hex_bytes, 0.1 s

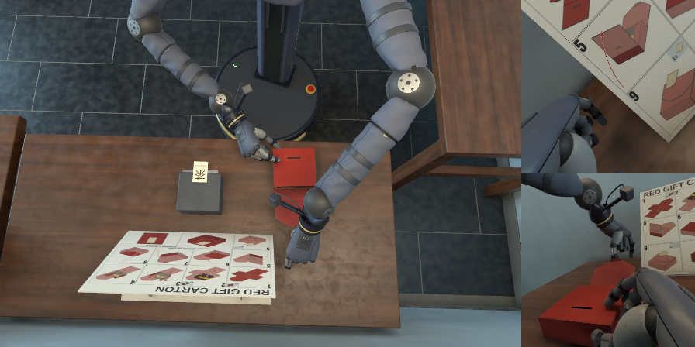R 51 1037 322, 81 53 -25, -3 -39 -92, 19, tips 16 24 124, 16 73 125, 6 44 67, -10 42 59, -22 41 54. L 93 1020 43, 0 100 1, 29 -1 96, 43, tips 15 -7 119, 15 -86 120, 7 -44 74, -10 -40 66, -22 -39 60. Camera 1075, 0 97 24, 100 0 0

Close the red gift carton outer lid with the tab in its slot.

800800800800800800F468008008008008008008008008008008008008008008007FB7F38408008008008E0800800800800800800800800800800800800800800800
